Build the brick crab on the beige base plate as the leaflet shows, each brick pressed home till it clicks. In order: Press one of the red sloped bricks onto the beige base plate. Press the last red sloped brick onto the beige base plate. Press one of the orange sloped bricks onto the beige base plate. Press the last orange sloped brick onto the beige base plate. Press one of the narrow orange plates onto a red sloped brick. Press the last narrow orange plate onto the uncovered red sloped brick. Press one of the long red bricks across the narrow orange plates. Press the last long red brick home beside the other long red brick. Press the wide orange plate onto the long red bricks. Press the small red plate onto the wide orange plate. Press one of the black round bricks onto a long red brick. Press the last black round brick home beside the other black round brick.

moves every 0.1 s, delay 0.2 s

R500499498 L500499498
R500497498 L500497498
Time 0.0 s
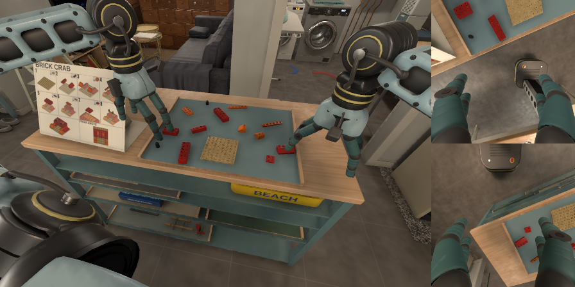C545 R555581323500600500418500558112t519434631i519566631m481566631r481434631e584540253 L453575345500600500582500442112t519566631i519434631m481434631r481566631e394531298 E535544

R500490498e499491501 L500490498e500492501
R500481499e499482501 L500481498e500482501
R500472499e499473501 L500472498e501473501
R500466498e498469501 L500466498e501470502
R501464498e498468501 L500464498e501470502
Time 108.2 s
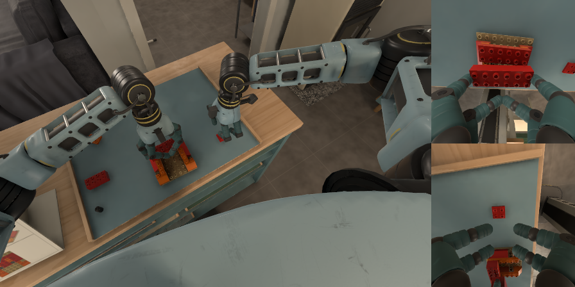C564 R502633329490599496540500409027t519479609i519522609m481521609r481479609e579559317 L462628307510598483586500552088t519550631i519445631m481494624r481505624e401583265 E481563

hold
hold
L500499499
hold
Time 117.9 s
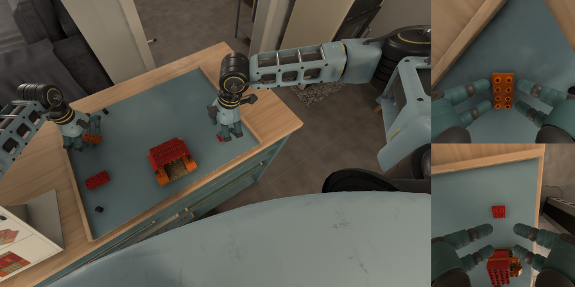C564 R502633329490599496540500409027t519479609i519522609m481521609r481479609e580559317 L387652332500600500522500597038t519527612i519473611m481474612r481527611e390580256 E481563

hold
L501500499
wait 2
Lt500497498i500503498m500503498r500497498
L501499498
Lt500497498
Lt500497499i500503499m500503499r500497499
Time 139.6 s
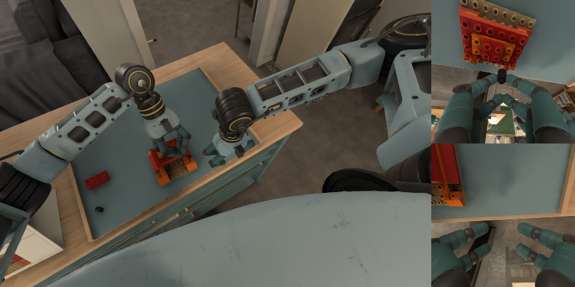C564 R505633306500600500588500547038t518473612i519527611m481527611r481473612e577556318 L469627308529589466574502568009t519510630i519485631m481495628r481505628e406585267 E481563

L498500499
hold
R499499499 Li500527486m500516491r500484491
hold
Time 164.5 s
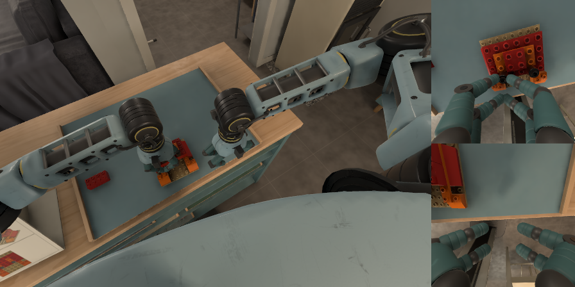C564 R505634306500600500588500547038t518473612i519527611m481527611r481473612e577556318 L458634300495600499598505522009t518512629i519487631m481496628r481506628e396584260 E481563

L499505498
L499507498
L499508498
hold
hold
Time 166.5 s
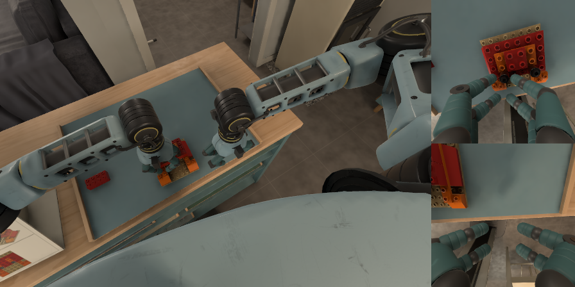C564 R505634306500600500588500547038t518473612i519527611m481527611r481473612e577556318 L458634300495600499598505522023t518521630i519481631m481487629r481514629e396584260 E481563

L463464496501500497500e468470484
L455471495501500497500e464471475
L456483495501500497500
L465491495
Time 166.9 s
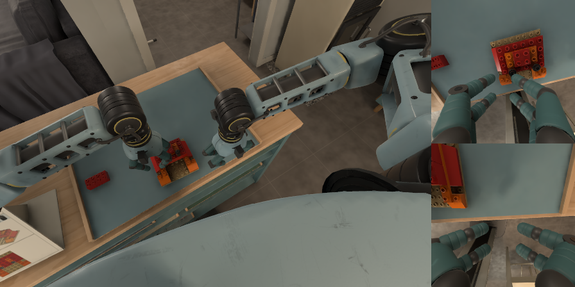C564 R505634306500600500588500547038t518473612i519527611m481527611r481473612e577556318 L452624300497600500598503522025t518521631i519480631m481480631r481520631e390578258 E481563

L479497497500500499500
hold
hold
hold
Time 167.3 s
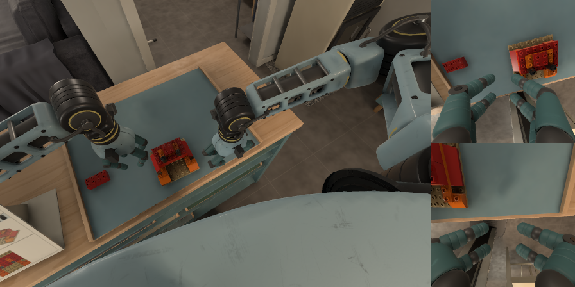C564 R505633306500600500588500547038t518473612i519527611m481527611r481473612e577556319 L440619299500600501598500522025t518521631i519480631m481480631r481520631e382572250 E481563

hold
hold
hold
hold
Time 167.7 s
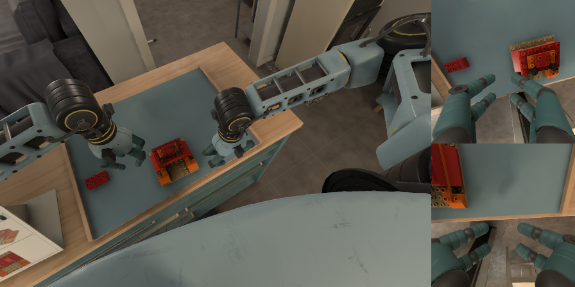C564 R505633306500600500588500547038t518473612i519527611m481527611r481473612e577556318 L439619299500600500598500522025t518521631i519480631m481480631r481520631e381572249 E481563

hold
L500499499
hold
hold
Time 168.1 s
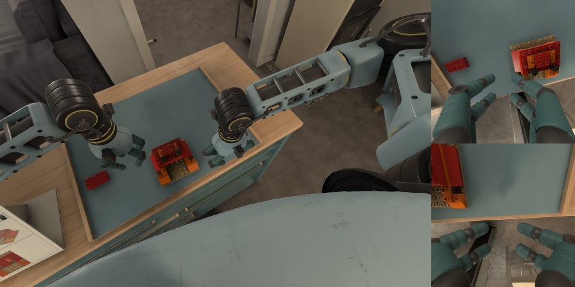C564 R505633306500600500588500547038t518473612i519527611m481527611r481473612e577556318 L439619299500600500598500522025t518521631i519480631m481480631r481520631e381572249 E481563

hold
hold
hold
hold
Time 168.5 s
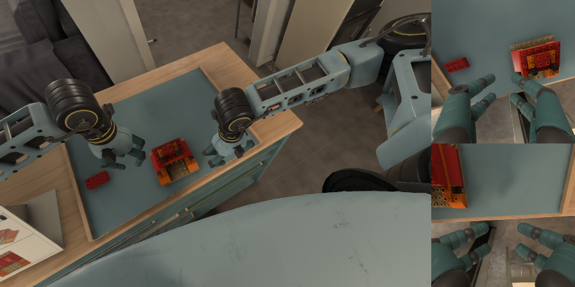C564 R505633306500600500588500547038t518473612i519527611m481527611r481473612e577556318 L439619299500600500598500522025t518521631i519480631m481480631r481520631e381572249 E481563

done
